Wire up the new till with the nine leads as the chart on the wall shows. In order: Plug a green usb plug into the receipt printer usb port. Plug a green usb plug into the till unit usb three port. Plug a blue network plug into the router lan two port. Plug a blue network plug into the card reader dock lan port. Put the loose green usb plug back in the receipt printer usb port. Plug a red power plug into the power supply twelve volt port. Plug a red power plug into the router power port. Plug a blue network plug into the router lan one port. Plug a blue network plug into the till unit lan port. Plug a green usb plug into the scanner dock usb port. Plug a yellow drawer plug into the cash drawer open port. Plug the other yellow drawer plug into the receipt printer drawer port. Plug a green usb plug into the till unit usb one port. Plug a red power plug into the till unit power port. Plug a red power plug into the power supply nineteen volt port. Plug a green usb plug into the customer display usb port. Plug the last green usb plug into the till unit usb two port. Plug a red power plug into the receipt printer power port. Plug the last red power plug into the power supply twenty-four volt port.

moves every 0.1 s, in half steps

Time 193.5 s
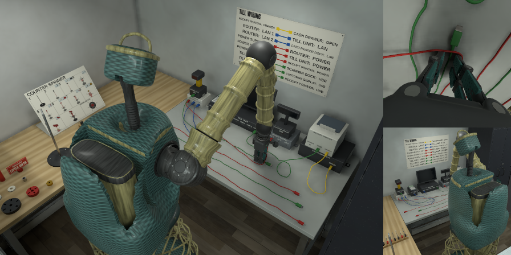C541 R584823560502600500439501421023e561650530

R525502477
R519502481
hold
R502500494498502500490
R500500494498502500490
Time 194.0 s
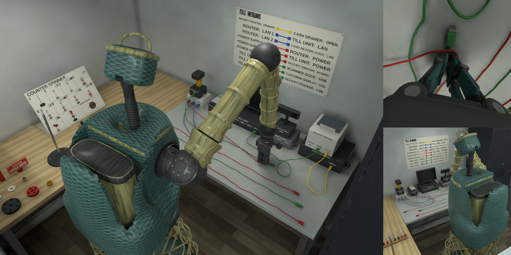C541 R588823557502600500438501421009e564651527

R500500496500500498497
R500500498
hold
R500500500498500500500
hold
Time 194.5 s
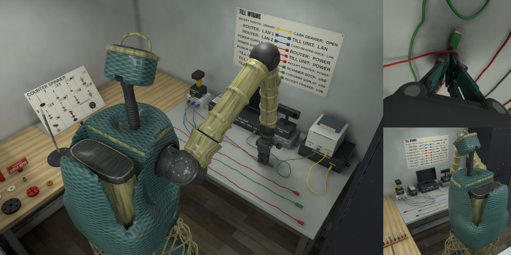C541 R588823557502600500438501421005e564650527

hold
hold
hold
hold
hold
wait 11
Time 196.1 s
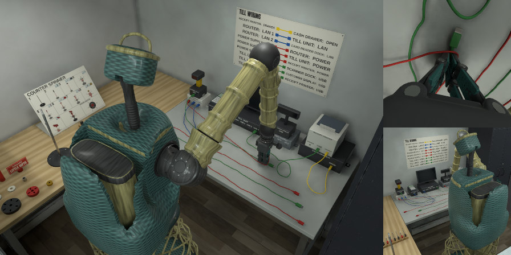C541 R588823557502600500438501421005e563651527

hold
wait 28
R500500498500498500520
hold
hold
hold
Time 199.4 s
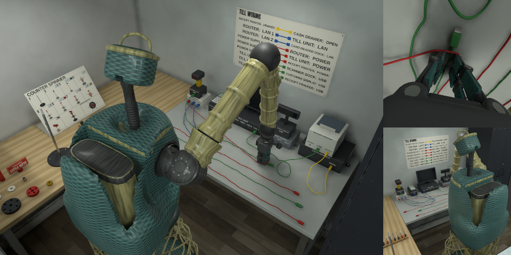C541 R588823557502600501439502421023e564650527

R500490496498502500506
R500472496e493478484
R500458496500500500507
R500452496
R498464498
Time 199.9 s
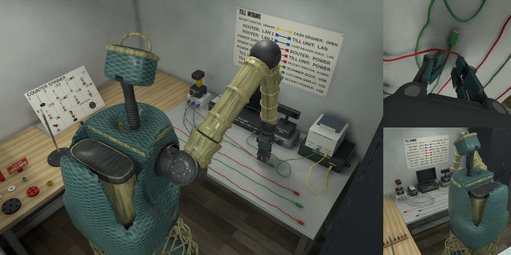C541 R588816557502600501439502421034e562644522

R498484498
R500496496
hold
hold
R496498498
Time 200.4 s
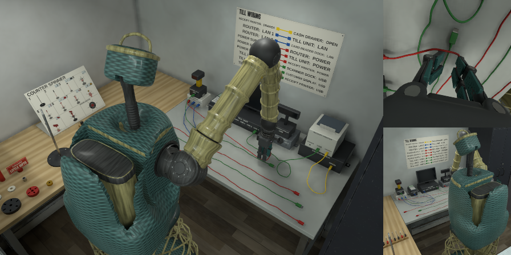C541 R588813557502600501439502421034e562643521

R485498509
R477498519
R470500526
R468500530
R468498530
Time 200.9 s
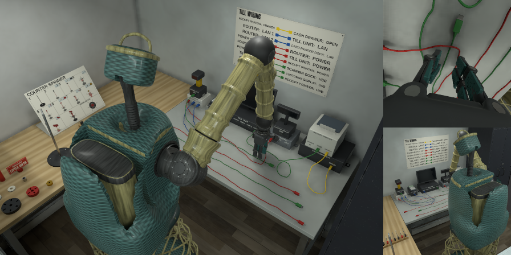C541 R583813562502600500439501421036e557643526

R468494528
R470486524
R477476521
R485468515
R490466507
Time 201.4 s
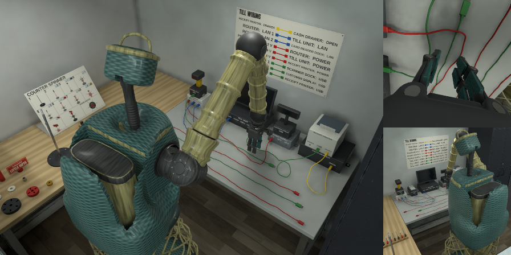C541 R576808569502600500439501421038e549640529

R496478502
hold
hold
hold
R498500500
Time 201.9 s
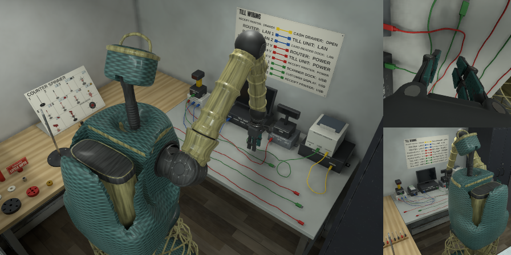C541 R576806569502600500439501421038e548638527

hold
R506500494498500498500
R521504481
R536506468e529504482
R551508455498500498500e537506476
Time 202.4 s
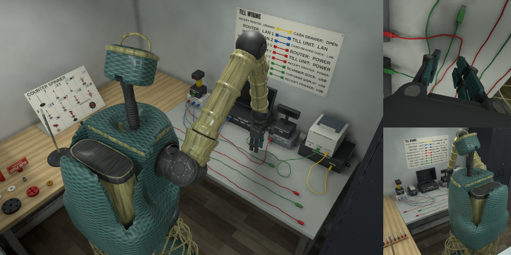C541 R580806566503600500439501421038e551638526

R555512451
R551518455498498498500
R544524463
R536526470498500498500
R523520481
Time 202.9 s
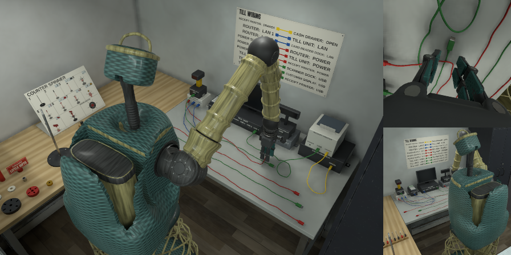C541 R593812554504600498439501421038e561642521

R509508490
hold
R498498500
hold
hold
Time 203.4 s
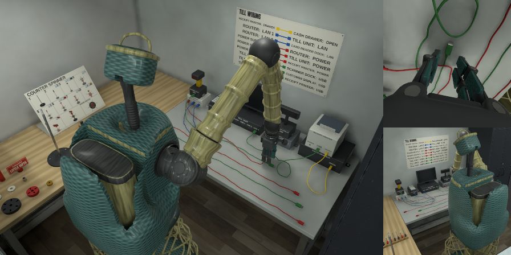C541 R594813553504600498439501421038e561643521

R500500502
hold
R500500502
hold
hold
hold
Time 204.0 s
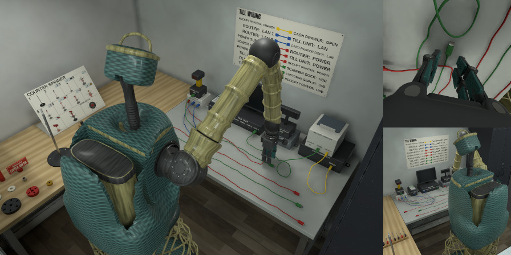C541 R594813553504600498439501421038e561643522

R504514496500502500487
R508530494500502500484
R508540494500502500500
R504538498
R494528504
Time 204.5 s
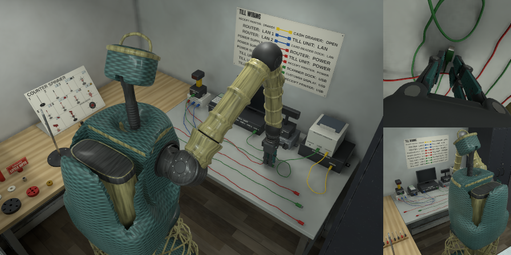C541 R596821552504600497438501422022e565649525

R485516509
R490506507
hold
R498502500500500500485
hold
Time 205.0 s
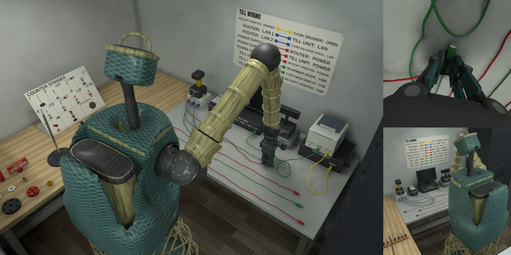C541 R594823553504600498438501421022e564651527

hold
hold
hold
hold
R490486507
R477470517
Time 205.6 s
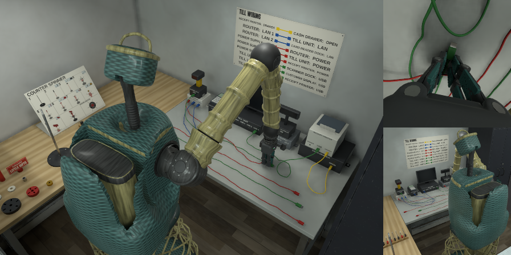C541 R593822554504600498438501421015e563650527

R462458528
R452456537e456466503
R449458543
R451464543
R455474541500490502500
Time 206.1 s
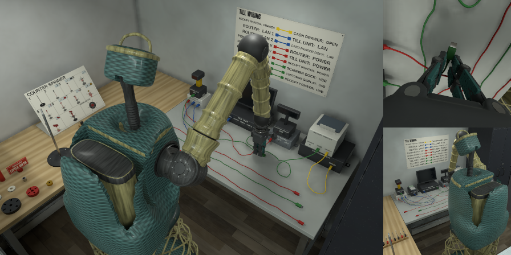C541 R581811564505600498438501422015e551642530

R464482538500476500500
R472488536502468500500
R476492533502464502500
R478494533500464502500
R478496533500464500500
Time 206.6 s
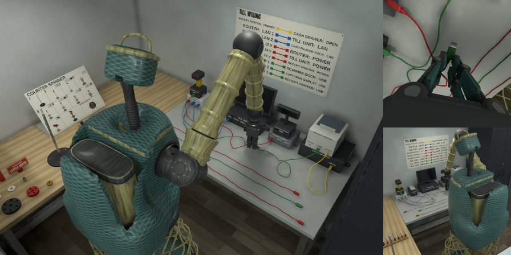C541 R573808574505600499463501407015e547640531

R478498535500462500500
R478498535502462500500
R478500535502462500500
R478500535500464500500e510508503
R478498537500464500500e512508501
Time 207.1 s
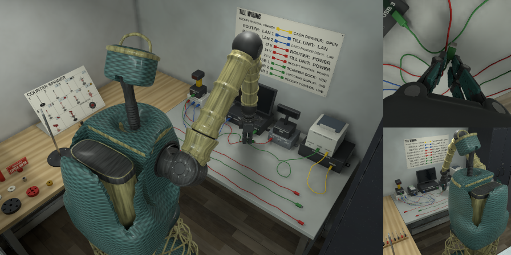C541 R567808583505600501498501400015e547642533

R480498537500462500500
R478498535500462500500
R478498535502464502500
R478500535502464502500
R478500535500462500500
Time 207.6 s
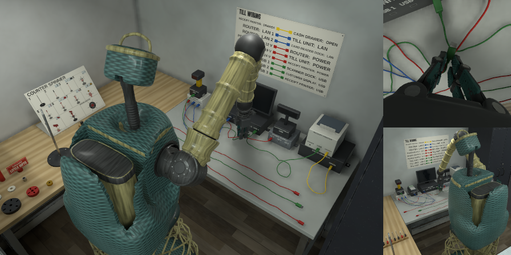C541 R562808593504600503532501405015e550644534

R478498535500462500500
R478498535502464500500
R482502533502464500500
R486506531500462500500
R488508531500462500500e528526502
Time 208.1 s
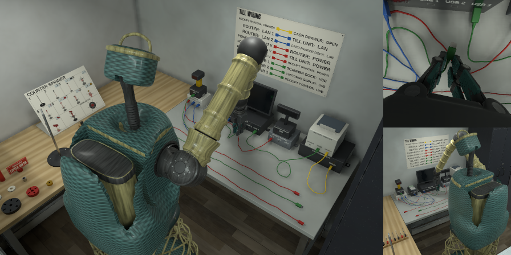C541 R557808602504600504561501420015e553649535

R490512531500466500500
R494520536502476500500
R500530540502486500500
R506536538
R512534529500498500500
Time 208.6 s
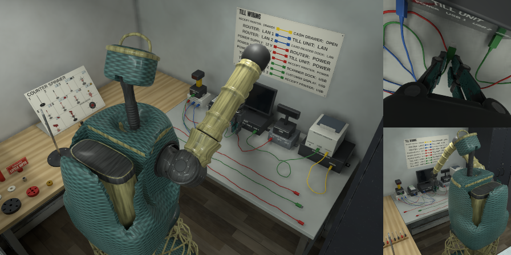C541 R556815613502600505577501437015e558658540

R509520515
hold
hold
hold
hold
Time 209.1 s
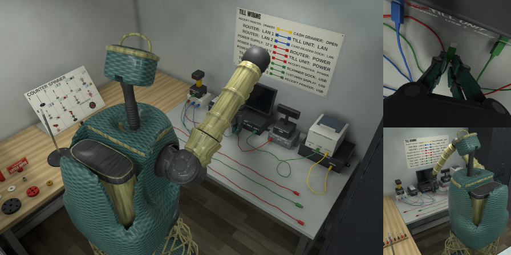C541 R558817614502600505578501437015e558661541

R503500514
R506500526
R508502529
R509502525
R511500519
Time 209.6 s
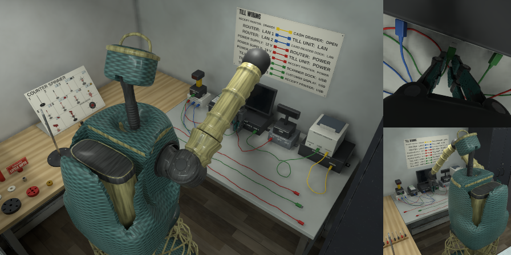C541 R560817620502600504578501437015e559664543

R513498517
R513498519e512514501
R515500521e510514501
R511500513e504504500
R502500502e496494500
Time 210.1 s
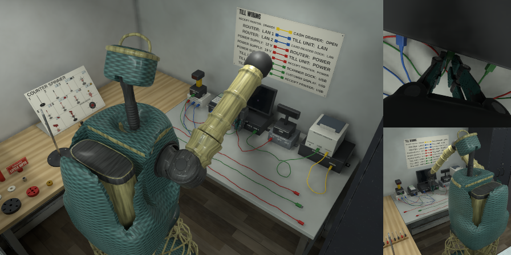C541 R562817623502600503578501437015e562667543

R500500500e494494502
Re496498502
hold
hold
R500498502500498498516
hold
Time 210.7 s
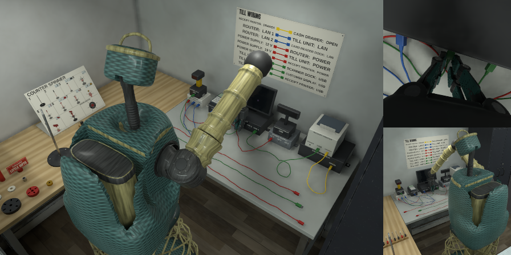C541 R562817623502600504578501437016e561667543

hold
hold
R498490496
R494474496
R478456499
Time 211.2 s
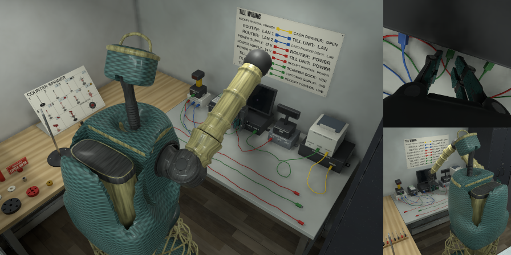C541 R561815622503600504578500438031e560664542

R456440505
R437436514500502498500
R424438526e447458507
R420448537498500498500e447472515
R419462547498500498500e444488527
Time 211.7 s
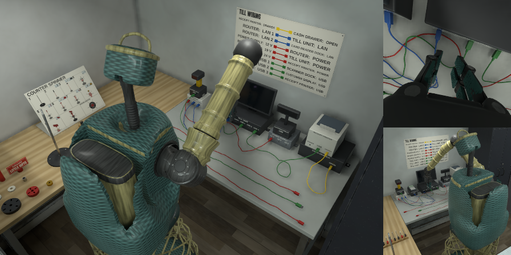C541 R544799628504600504578499437031e548653543

R418474557500502498497e442500535
R416482563500502498500e440508538
R416486565500500498496e439516542
R418486567e439518540
R420486565500500498500e440520538
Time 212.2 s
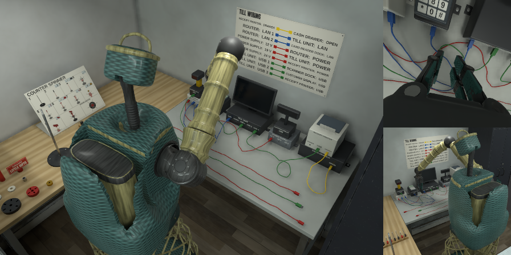C541 R522794645506600504577498436027e532655554

R418486565e440522538
R418488565500500498497e440526538
R418488565502500498500e440528536
R418488565502500498500e444534535
R416488565502500498500e466548536
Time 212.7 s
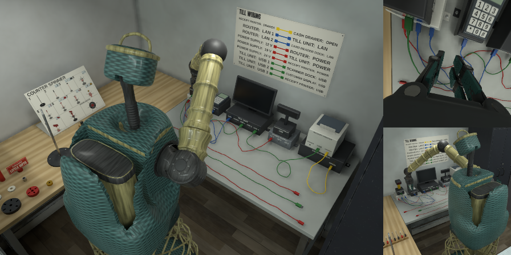C541 R502790662508600504577496436024e515663564

R420492563500500498500e488562535
R428496562e492568534
R432502558e486570533
R433506556e482576533
R439514552e478580533
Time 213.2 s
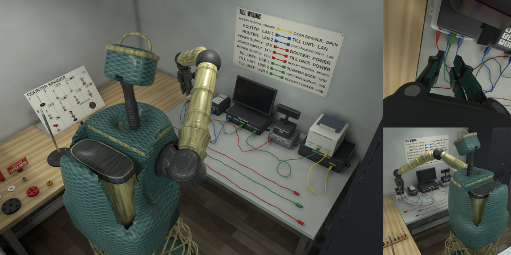C541 R480789680509600503577495436024e511682574

R449528549e476584529
R470540538e477572523
R489552521e495564516
R507556510e513556509
R516558505e516544505
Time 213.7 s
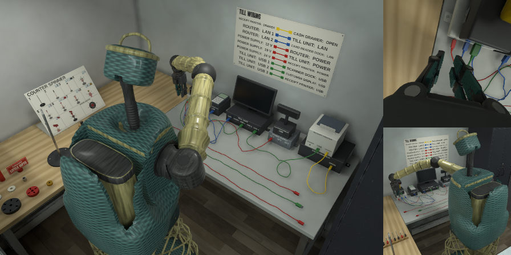C541 R473799689509600503577495436024e508702580

R516554501e512534503
R512548501e506530502
R508534500e502522502
R506514500e502506500
Re502500500
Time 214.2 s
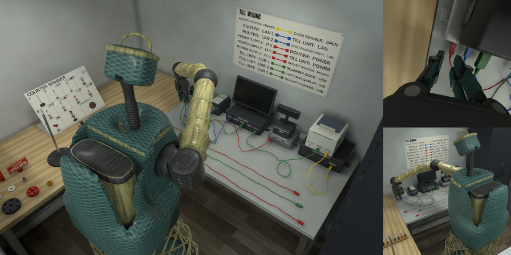C541 R477811689509600503577495436024e509709581

hold
hold
R504514500502500500497
R504526500
R506532500
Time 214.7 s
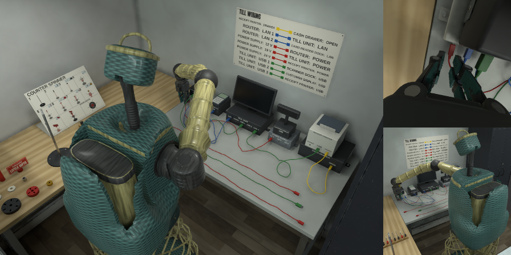C541 R477813689509600504577496436021e509711581

R506530500
R502518500
R500506498500500498500
hold
R498500498500500500479
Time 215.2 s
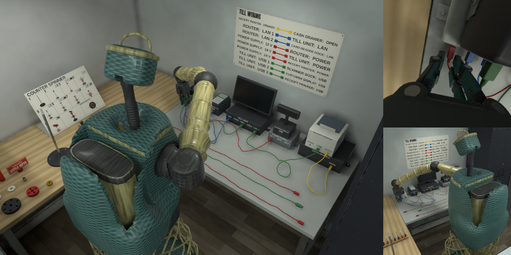C541 R478818689510599504577495436021e509713582

hold
R500500500
hold
hold
R504498504
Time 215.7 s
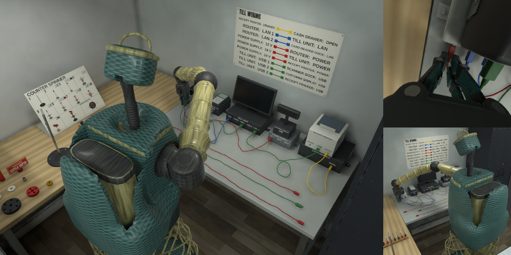C541 R478818689509599504577495436011e509713582

R508498508
R511500513
R513500513
R508500506
R506500502
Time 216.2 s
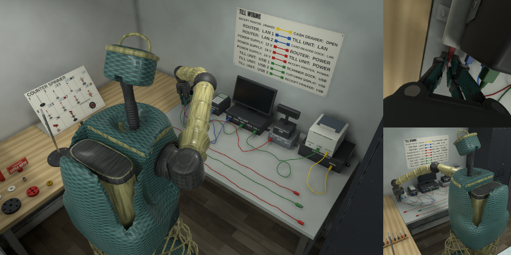C541 R478818690509600503577495436011e508715582

R504500500
R504500502502502498500
hold
hold
R506500502500500500512
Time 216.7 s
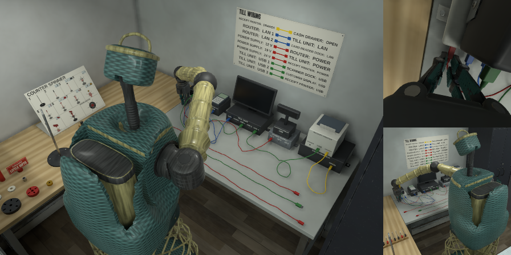C541 R478818690509600504576496436011e509714582

R504500502e506506498
hold
hold
R498494500
R498480498
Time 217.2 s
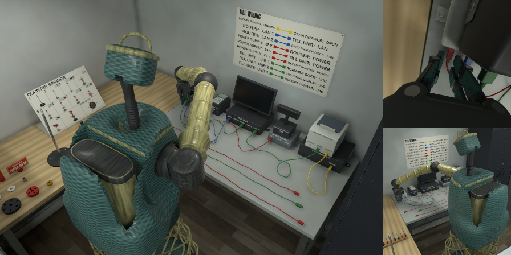C541 R479818690509600504576496436023e509714582

R498464498500496500500
R496448496500484500500
R494438494500474500500
R496428494498468500500e521456489
R494426492498464502500e525456487
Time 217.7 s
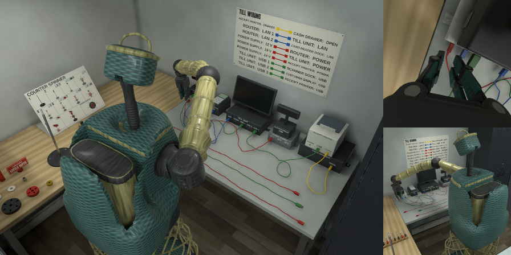C541 R478806689509599505585495447023e512703580

R492430492498464502500e523460487
R491434489498464502500
R485450481498464502500
R483464475498464502503
R478484465498464500500
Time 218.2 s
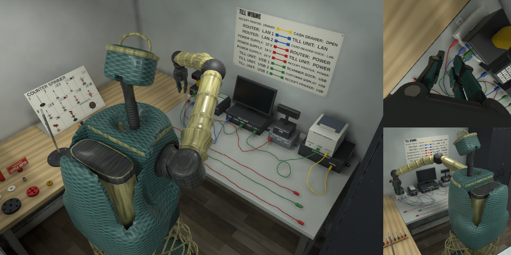C541 R475789685505600507598496479023e518693576

R474500458498464500500
R469516450498464502500e529490490
R465524446498464502504e529498492
R465532442498462502500
R463532442498462502500
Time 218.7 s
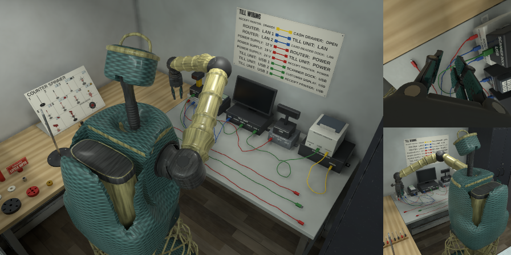C541 R466793671502600507598496517030e525689573

R461532442496464502500
R463532442496464502504e516506497
R465532442498464502500e518508497
R467532442498464502500e514510499
R467532446498464502500e510512501
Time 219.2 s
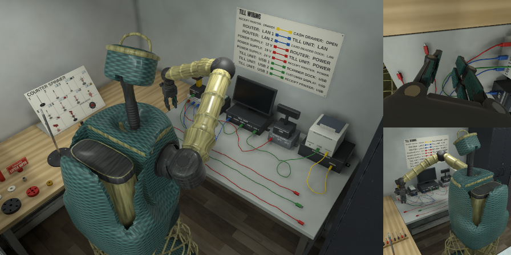C541 R456801656499600506587498550034e528689572

R469532450498464502504e508514502
R473532456498466502500e506516502
R476532465498470500500e504520504
R482534473498476500500
R487534481498480502500
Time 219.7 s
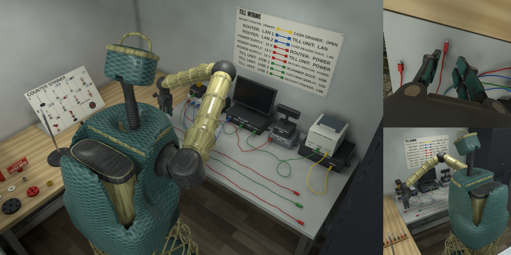C541 R449810646497600504570499572038e529694573

R495522490
hold
hold
hold
R498512502500498500490
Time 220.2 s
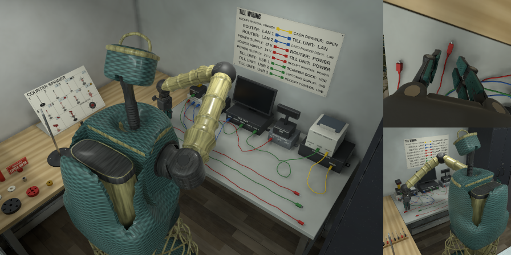C541 R448813644496600503565500576038e530696573

R498526504500498498485
R498532502
R498532502500498500497
R498530500e500528506
R500526500
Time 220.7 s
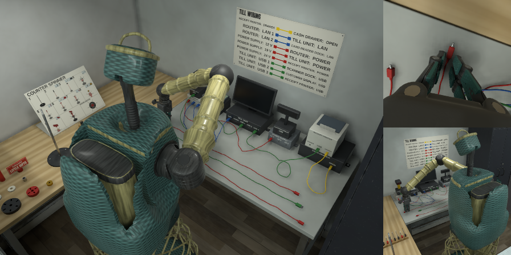C541 R447821644497600503563500577021e528701575

R500514500
hold
R500502500500500500479
R500502500
hold
